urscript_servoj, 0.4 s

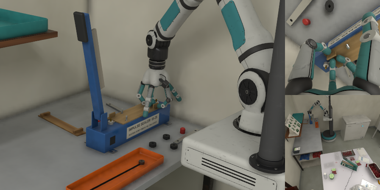R joints 19 33 103 0 45 -23, 565 -175 879, -1 0 -100, 100 7 -1, 22, tips 0 -20 132, 103 -33 137, 11 16 132, -11 15 133, -109 -35 133. Torso joints 650. Base. Camera -454 1107 1498, 61 -72 -33, -75 -66 5
servoj([0.3354, 0.5739, 1.7906, 0.0008, 0.7844, -0.4015])
rq_move(219)
set_thumb([0.000, -0.020, 0.132])
set_index([0.103, -0.033, 0.137])
set_middle([0.011, 0.016, 0.132])
set_ring([-0.011, 0.015, 0.133])
set_little([-0.109, -0.035, 0.133])
set_torso([0.650])
set_base([0.000, 0.000, 0.0000])

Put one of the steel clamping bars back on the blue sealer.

servoj([0.3348, 0.5685, 1.7870, 0.0008, 0.7933, -0.4010])
rq_move(216)
set_index([0.113, -0.037, 0.130])
set_middle([0.012, 0.017, 0.133])
set_ring([-0.012, 0.017, 0.133])
set_little([-0.112, -0.037, 0.130])
